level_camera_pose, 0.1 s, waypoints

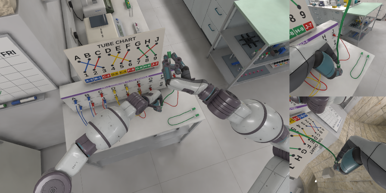R 99 519 416, -28 -17 94, -95 -5 -29, 0, tips 21 43 153, 24 72 155, 9 55 80. L 93 928 389, 37 91 -17, -25 -8 -97, 7, tips 22 -38 153, 24 -77 155, 9 -54 93. Base. Camera 2002, 0 90 44, 100 0 0
R525630354472483594405495471000t500500500i500500500m500500500 L523732347537591483475492403007t500500500i500500500m500500500 B500500500

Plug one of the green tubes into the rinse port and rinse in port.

R524630354472483595404495471001t501505499i501494498m500501499 L523732347537591483475492403000t500495500i501507500
